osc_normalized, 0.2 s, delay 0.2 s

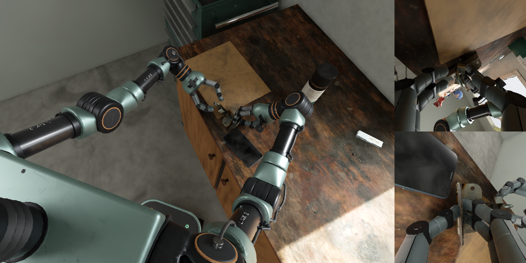R 554 -213 28, -8 69 -72, 15 73 67, 0, tips 0 -7 144, 12 7 146, -12 6 146. L 581 -109 56, -19 -83 -53, 70 -49 52, 34, tips 0 26 146, 12 -25 146, -12 -25 147. Camera 125 -215 829, 38 15 -91, 34 -94 -2

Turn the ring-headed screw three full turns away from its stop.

[0.000, 0.000, 0.000, 0.000, 0.000, 0.000, 1.00, 0.000, 0.000, 0.000, 0.000, 0.000, 0.000, 0.000, 0.000, 0.000, 0.003, 0.000, 0.003, -0.128, -0.561, -0.360, 0.46, 0.000, 0.000, 0.000, 0.000, 0.000, 0.000, 0.000, 0.000, 0.000]
